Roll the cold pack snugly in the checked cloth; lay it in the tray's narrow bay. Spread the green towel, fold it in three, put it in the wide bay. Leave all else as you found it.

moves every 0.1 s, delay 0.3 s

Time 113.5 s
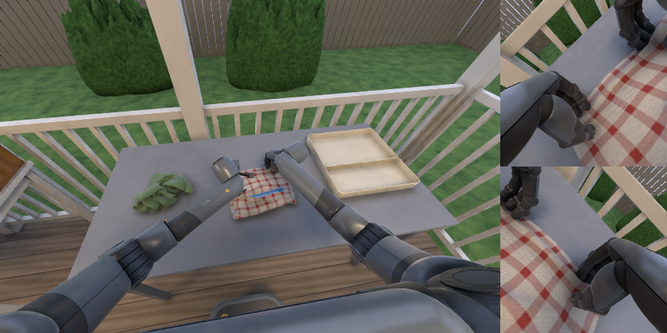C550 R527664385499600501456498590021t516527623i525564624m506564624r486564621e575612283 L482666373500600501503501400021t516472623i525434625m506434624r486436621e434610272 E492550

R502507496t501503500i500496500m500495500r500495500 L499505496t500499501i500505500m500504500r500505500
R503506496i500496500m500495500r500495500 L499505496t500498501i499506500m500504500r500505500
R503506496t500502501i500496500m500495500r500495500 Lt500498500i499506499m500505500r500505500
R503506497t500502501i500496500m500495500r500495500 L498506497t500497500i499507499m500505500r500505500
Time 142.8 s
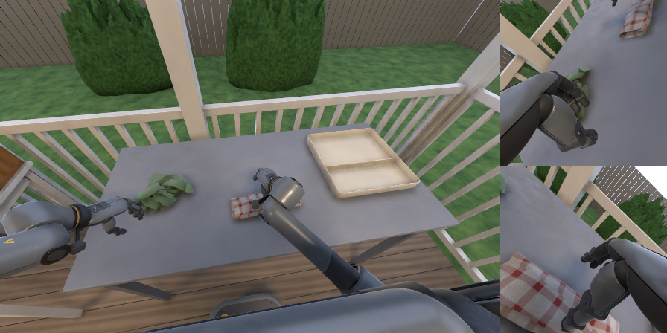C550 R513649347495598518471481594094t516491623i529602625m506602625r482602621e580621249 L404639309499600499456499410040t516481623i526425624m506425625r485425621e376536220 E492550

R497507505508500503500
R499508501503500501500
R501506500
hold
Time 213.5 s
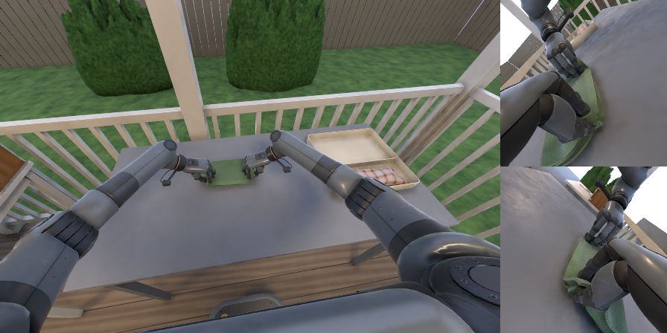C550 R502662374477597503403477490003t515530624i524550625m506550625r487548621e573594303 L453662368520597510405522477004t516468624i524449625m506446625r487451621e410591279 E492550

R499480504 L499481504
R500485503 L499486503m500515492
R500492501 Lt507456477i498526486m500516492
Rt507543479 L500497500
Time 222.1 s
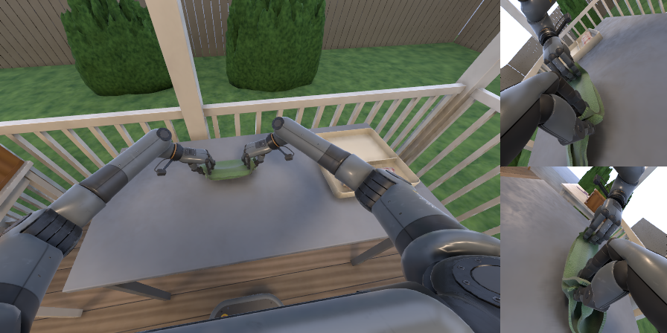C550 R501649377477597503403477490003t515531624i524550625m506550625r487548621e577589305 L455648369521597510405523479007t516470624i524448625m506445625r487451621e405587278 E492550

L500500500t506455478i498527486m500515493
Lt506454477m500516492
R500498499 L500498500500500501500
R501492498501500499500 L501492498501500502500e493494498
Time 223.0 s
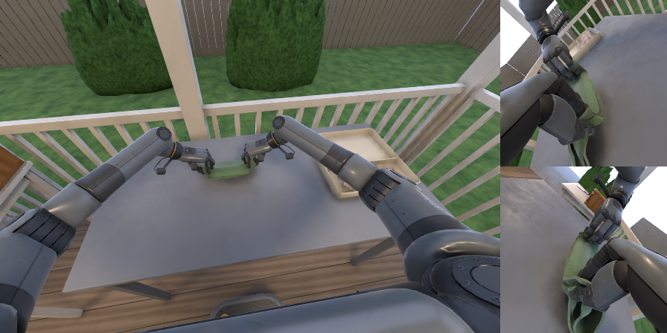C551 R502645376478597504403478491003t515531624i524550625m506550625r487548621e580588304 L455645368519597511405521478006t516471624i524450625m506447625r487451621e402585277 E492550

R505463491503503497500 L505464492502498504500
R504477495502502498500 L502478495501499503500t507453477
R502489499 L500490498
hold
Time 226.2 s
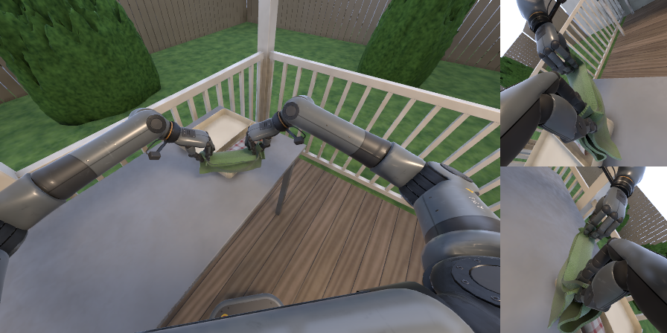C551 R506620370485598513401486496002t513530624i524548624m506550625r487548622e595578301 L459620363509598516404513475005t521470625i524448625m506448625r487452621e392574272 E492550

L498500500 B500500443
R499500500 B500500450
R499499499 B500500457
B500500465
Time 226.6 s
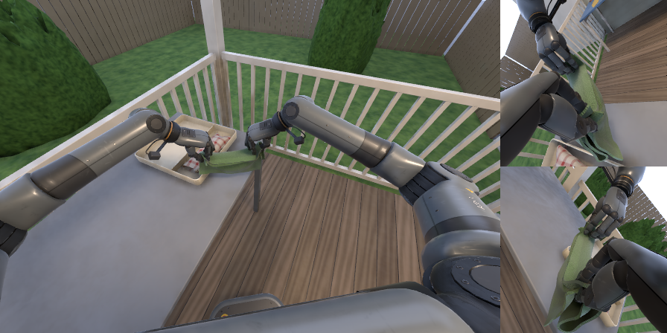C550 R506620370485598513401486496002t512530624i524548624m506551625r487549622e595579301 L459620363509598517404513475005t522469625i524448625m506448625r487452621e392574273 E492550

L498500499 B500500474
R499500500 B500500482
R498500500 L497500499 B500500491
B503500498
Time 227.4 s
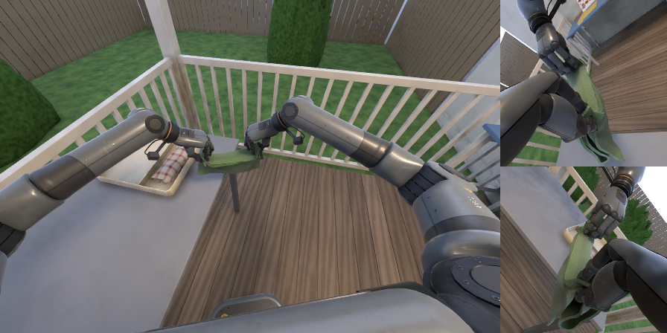C550 R505620370485598513401486496002t512531623i524548624m506551625r487549622e595579302 L458620363509598517404513475004t522469625i524447626m506449625r487452621e391574272 E492550

B548500501
B554500501
B558500501
B562500501
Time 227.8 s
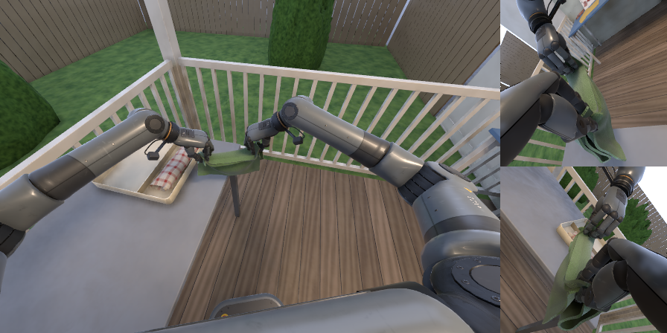C550 R505619370485598513401486496002t512531623i524548624m506551625r487549622e594579305 L458620363509598517404513475004t522469625i524447626m506449625r487452621e391574275 E492550

B564500501
B563500501
B562500501
B558500501
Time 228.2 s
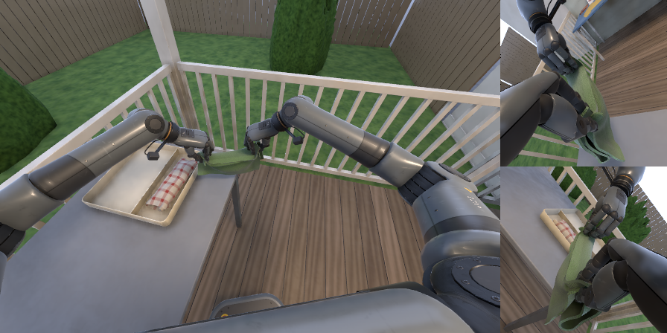C550 R505619370485598513401486496002t512531623i524548624m506551625r487549622e595579302 L458620363509598517404513475004t522469625i524447626m506448625r487452621e391574273 E492550

B553500501
B546500500
B539500500
B530500500
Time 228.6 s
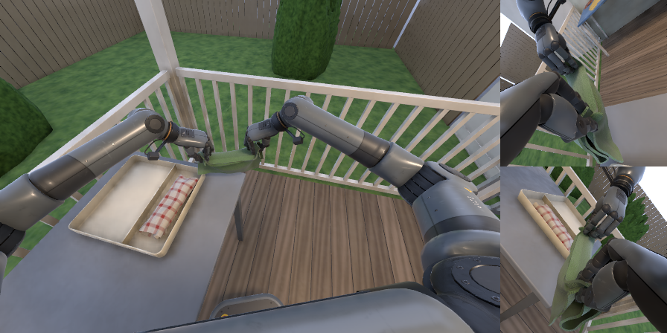C551 R505620370485598513401486496002t512531623i524548624m506551625r487549622e595579301 L458620363509598516404513475004t522469625i524447626m506448625r487452621e392574272 E492550

B520500500
R501498497 B510500500
B502500503
B499500510
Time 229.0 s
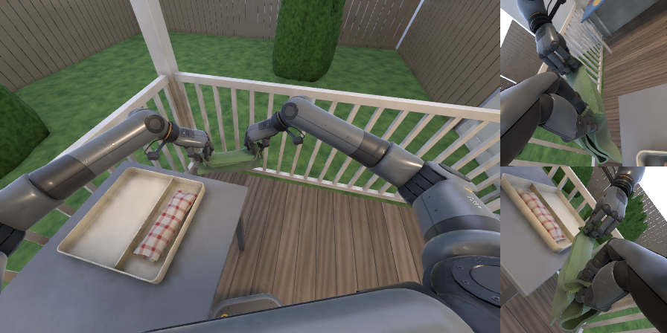C551 R505620370485598513401486496002t512531623i524548624m506551625r487549622e595579301 L458620362509598516404513475004t522469625i524447626m506448625r487452621e392574272 E492550

B499500520
R499500500 B500500530
B501500538
L497501501 B501500546
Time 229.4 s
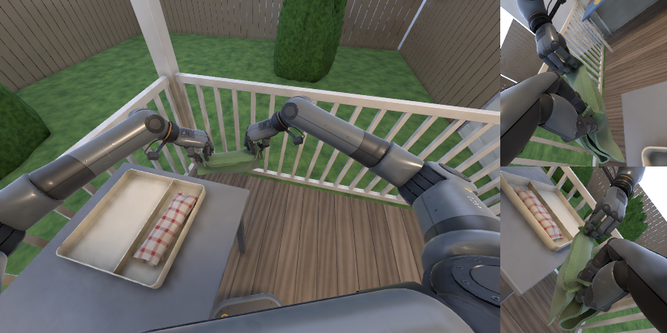C550 R505620370485598513401486496002t512531623i524548624m506551625r487549622e595579302 L458620363509598517404513475004t522469625i524447626m506448625r487452621e391574272 E492550

B500500553
B500500560
R499498498 L499499498 B501500566
R499499500 B501500572
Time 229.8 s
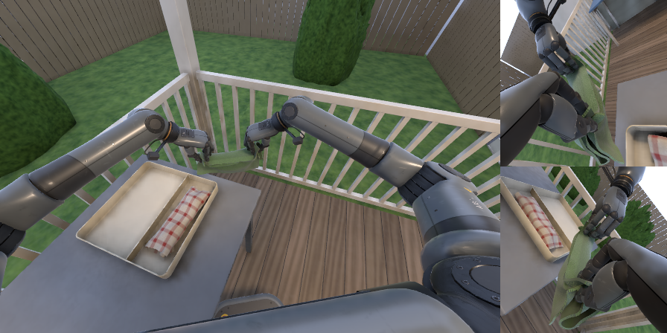C551 R505620370485598513401486496002t512531624i524548624m506551625r487549622e593579303 L458620363509598516404513475005t522469625i524447626m506448625r487452621e390574269 E492550

L498500500500499500500 B500500576
B500500579
R500499498 Lt503455477 B501500582
Lm500515492 B501500584
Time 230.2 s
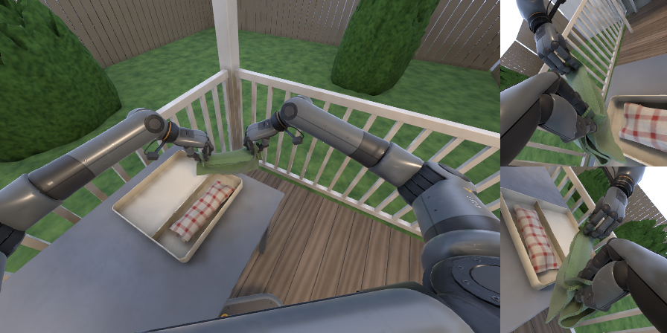C550 R505619370485598513401486496002t513531624i524548624m506551625r487549622e594579302 L458620363509598517404513475005t521469625i524448626m506448625r487452621e391574272 E492550

B500500584
B500500584
B501500582
B501500579
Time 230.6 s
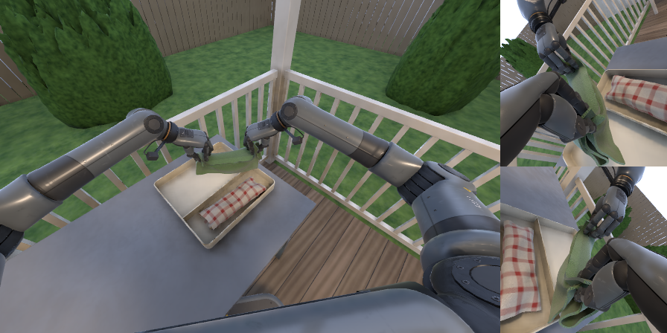C550 R505619370485598513401486496002t513531624i524548624m506551625r487549622e595579302 L458620363509598517404513474005t519469625i524448625m506448625r487452621e391574272 E492550

B501500575
B500500570
B500500565
B500500558
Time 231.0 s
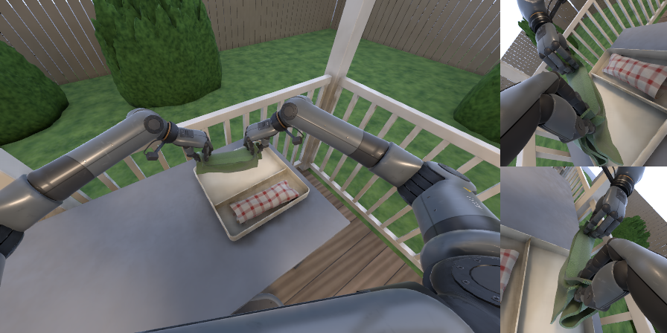C550 R505620370486598513401486496002t514531624i524549624m506551626r487548622e595579302 L458620363509598517404513475005t517469625i524448625m506447626r487452621e391574272 E492550

B501500551
R502500500 L501500500 B501500543
B500500535
B500500526
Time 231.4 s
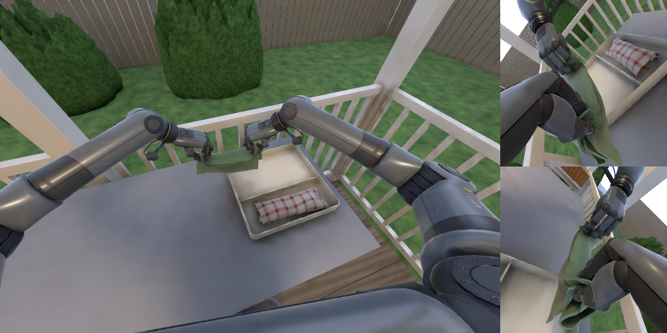C550 R505620370486598513401486496002t514531624i524549624m506551626r487548622e595579302 L458620363509598517404513475005t516470625i524448625m506447626r487452621e391574272 E492550

L501499500 B500500518
R502499499 L502499500 B500500509
hold
hold
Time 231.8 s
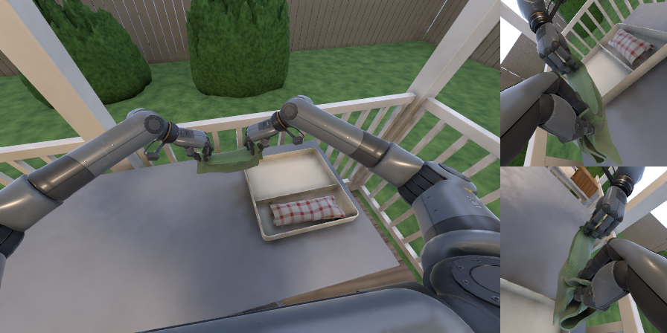C551 R505620370486598513401486496002t514531624i524549624m506551626r487548622e595579302 L458620363509598517404513475006t515470625i524449625m506447626r487451621e391574272 E492550

hold
hold
hold
hold
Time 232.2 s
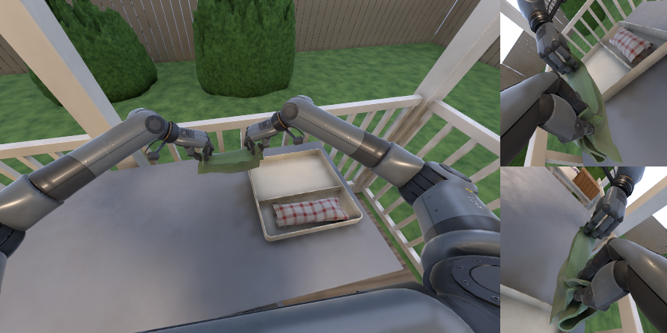C550 R505620370486598513401486496002t514531624i524549624m506551626r487548622e595579302 L458620363509598517404513475006t515470625i524449625m506447626r487451621e391574272 E492550

hold
hold
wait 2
R508500503501500500500 L508500503501500500500
R517500508502500500500 L517500507502499500500
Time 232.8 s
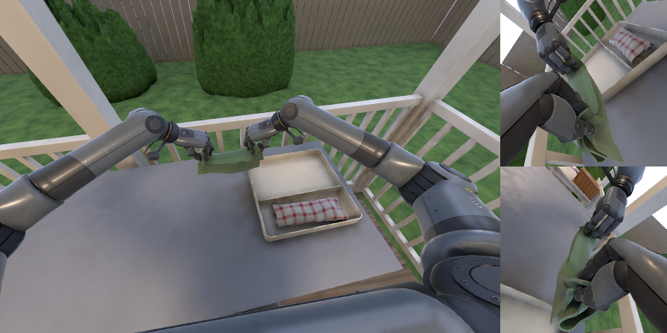C550 R505620370486598513401486496002t514531624i524549624m506551626r487548622e595579302 L458620363509598517404513475006t515470625i524449625m506447626r487451621e391574272 E492550

R531500515503499500500 L531499513503498501500
R543500520504499501500 L543499518505498501500
R549500523505499501500 L549499520505498501500
R550500524506499501500 L550499521506497501500
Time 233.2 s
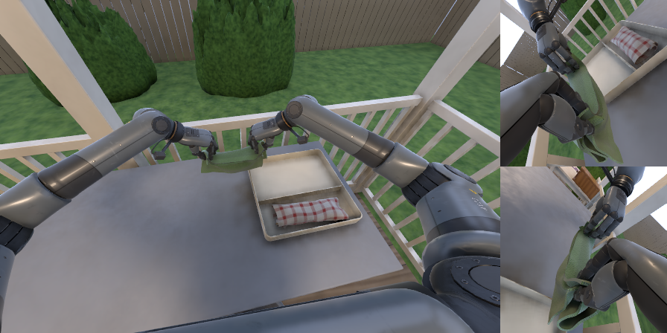C550 R510620372486598515401486496002t514531624i524549624m506551626r487548622e597578301 L463620365509598519404514474006t515470625i524449625m506447626r487451621e393575274 E492550

R550499524506499500500 L550499521506497501500
R550500523505499500500 L549500521506497500500t508454477
R549500524505499500500e502493502 L549499521506498501500e538499522
R550500524506499500500e500493504 L550500521506498501500e540498521
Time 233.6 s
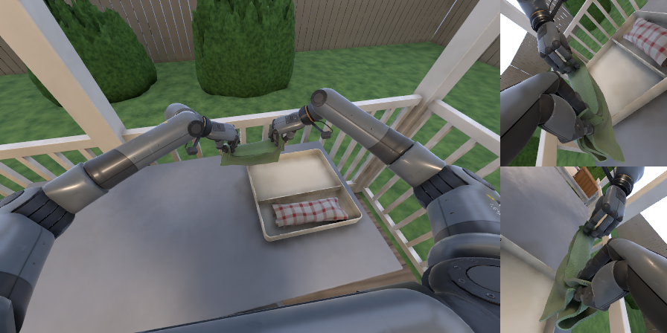C550 R533619384484596523401485493002t515531624i524549624m506551626r487548622e601577297 L486620376506596526405514472006t515470625i524449625m506447626r487451621e408578286 E492550

R550501524506499500500e496494507 L550500522506497501500e543498518
R547504522505499500500e491495510 L547504521506497501500
R535516519504499500500e485499512 L535516518506498501500
R521530515504500500500e482504512 L520530513504498500500
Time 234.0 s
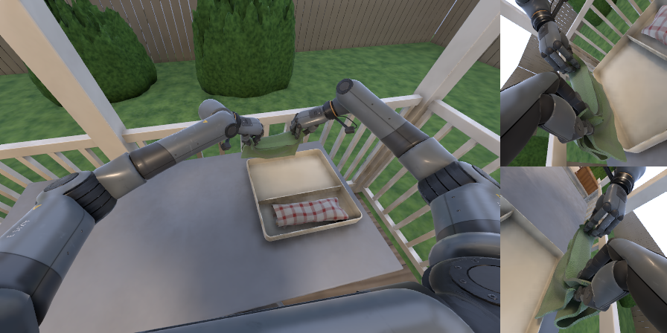C550 R554619394482594530402484490002t515531624i524549624m506551626r487548622e601574299 L507620385504594534406515470006t515470625i524449625m506447626r487451621e425577295 E492550

R509538508 L507537508
R502536501 L501537502
R503527487497500498500 L501528487498500500500
R507516474494499498500 L504517473495501499500
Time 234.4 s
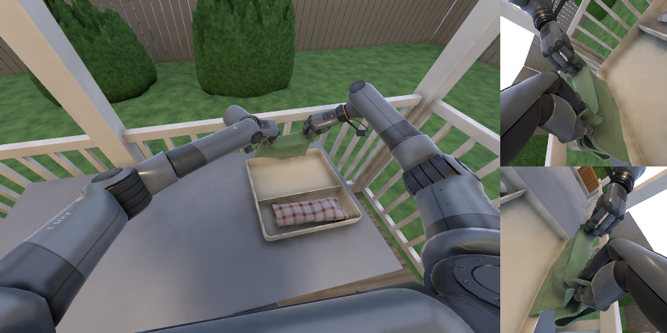C551 R565630401481592535402484489002t515531624i524549624m506551626r487548622e593576304 L518630391503592539406516468006t515470625i524449625m506446626r487451621e439580297 E492550

R509509466493499498500 L505510466493501498500
R509508465493499498500 L505510465492501499500
R508511468492499498500 L504511468492501499500
R508513470492499498500 L504514471492501499500
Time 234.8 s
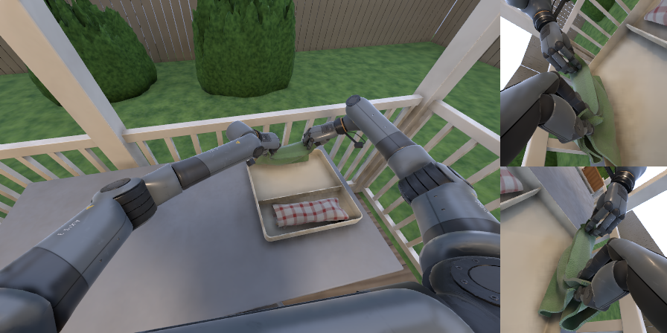C551 R567639394482594529402485489002t515531624i524549624m506551626r487548622e595579301 L519639384504594534406516469006t515470625i524449625m506446626r487451621e439584295 E492550

R507515472492498498500e512500487 L503516473493501499500
R507517474493499498500e510500489 L503518474493501499500
R507518476494499499500e507502491 L503519475493500499500
R506519477494499499500 L503520478493500499500
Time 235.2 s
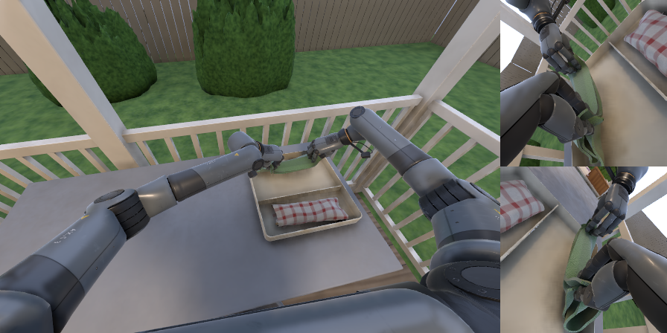C551 R570645379485597517402487489002t515531624i524549625m506551626r487548622e604581291 L522645369507597523406514469006t515470625i524449625m506446626r487451621e434590290 E492550

R505520483494499498500 L502521483494501499500
R503521489495499498500 L500522489495501499500
R502519493496499498500 L499520494496500500500
R502516495496500499500t507542480 L498517496497500500500t508455478r500501500
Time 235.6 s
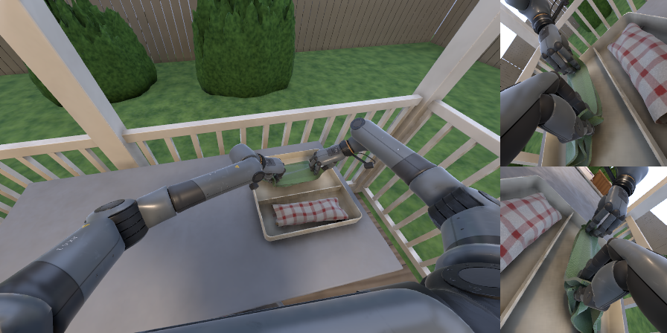C550 R572652370486598510402487488002t515531624i524549625m506551626r487548622e606582289 L524653361510598515406514468006t515470625i524449625m506446626r487451621e433594288 E492550

R502509498t506535486i499482491m500490494r500502500 L498510497498500500500t506463485i498519491m500512494r500499500
R503503499t504520495i500495497m500498497r500505500 L496504499t504478494i500506497m500505496r500496500
R504500500t502503500i501510501m500508499r499510500 L496501500t502495498i501493499m500495498r499489500
R504500500t502506500i500504499m500503499r499506500 L495501499t502491499i500497499m500500498r500495500
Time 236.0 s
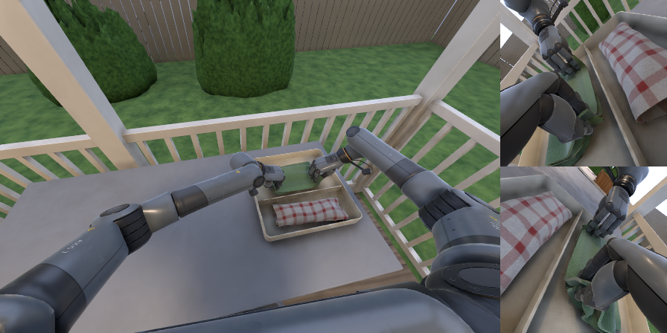C550 R573660367486599504402487489002t515532624i524550625m506551626r487548621e603585290 L524660357511599509406514468006t515470625i524449625m506446626r487451621e435596286 E492550

R503500501t502500500i501507499m500506499r499508500 L496501499t502496499i501494498m500497498r499493500
R502500501t502502499i500502498m500502499r500503500 L496500500t502495499i500497499m500500498r500497500
R502499500t502495499i501507498m500507499r499507500 L496500500t502502498i501493498m500495497r499492500
R502499500t501497499i500502499m500503500r500502500 L496500500t501499498i500498499m500499498r500497500
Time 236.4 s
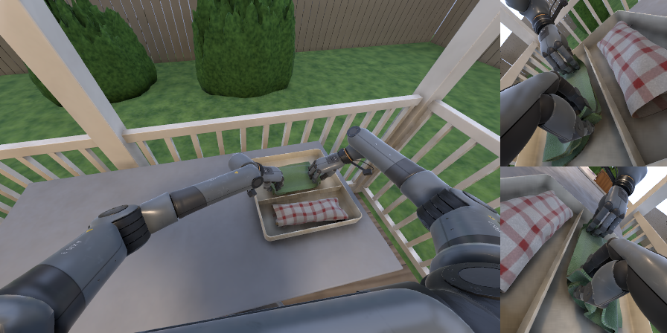C550 R574660367487599504401487489008t516534624i525559625m506558625r487556621e603585290 L523661357511599509406513468011t516468625i525441625m506440626r487443621e434596286 E492550

R503500501t500492499i501507499m500508499r499507500 L496500499t501505499i501493499m500494499r499493500
R503500501t499495500i500503501m500503500 L497499499t500506499i500495500
R503500501t499492500i501506501m500506500r499508500 L497499499t500511499i501493500m500491499r499492500
Ri500503501 L497500499t499507500i500497501m500496500
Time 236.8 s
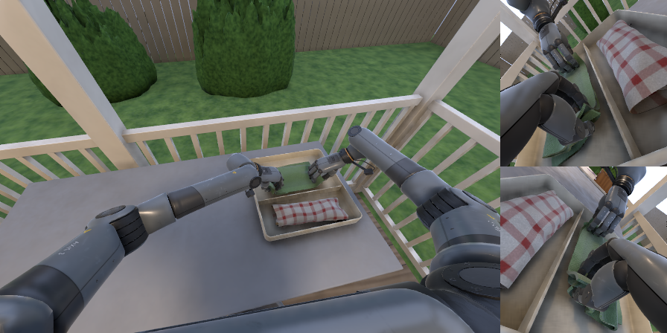C550 R575660367487599504401488489017t518531623i525565624m506564624r486562621e603585290 L521661357511599509406513468017t517468623i525435624m506435624r486437621e433596286 E492550

R502499500t500493500i500505500m500506500r499507500 L497500499t499506501i500496501m500496501r499494500
R503499500t500497500i500502500m500502500r500503500 L497500500t500505501i500496501m500496501r499494500
R503500501t500494500i500505500m500505500r499505500 L497500500t500505501i500496501m500496501
R502500501t500497500i500503500m500503500r500503500 L497500499
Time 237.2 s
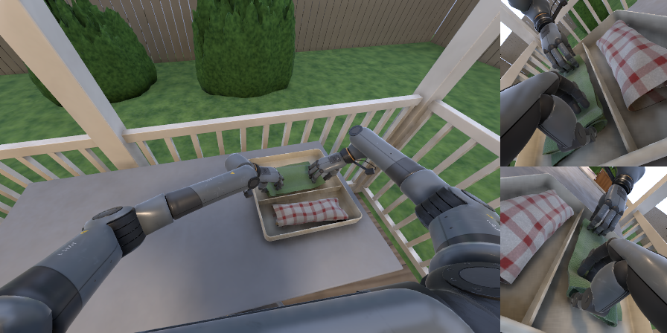C550 R577660368487599504401487489031t517523623i526571624m506571624r485571621e603585291 L520661357511599509406513468034t517478622i526428624m506427623r485429621e431597285 E492550

R502500501t500495500i500505500m500505500r500505500 L497499499t500504500i500497500m500497500r500497500
R502500500 L497499499
Lm500498500
hold
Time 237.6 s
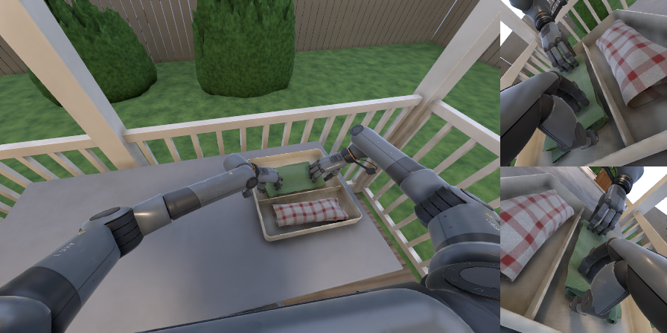C550 R578660368487599504401488489043t517517623i526576624m506577624r485577621e602585291 L519661356510599509406513468045t517484624i526423625m506423624r485423621e430597285 E492550

hold
R501491500 L500492499
R502480500 L499481498
R503466499 L497466496e485489504
R505456497500501500500 L493456491500499500500
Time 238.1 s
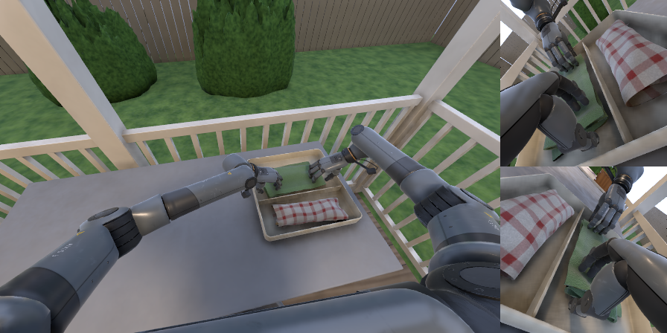C550 R578660368487599504401488489047t517515623i526578624m506579624r485579621e602585291 L518661356511599509406513468048t517486623i526421625m506421624r485421621e429597284 E492550

R510457491499505500500e525478481 L483458482499495500500
R513466483499508500500e528477475 L471467473498492500500
R515476479499509500500 L464476468498491500500
R516482477498510501500 L461482465498490499500
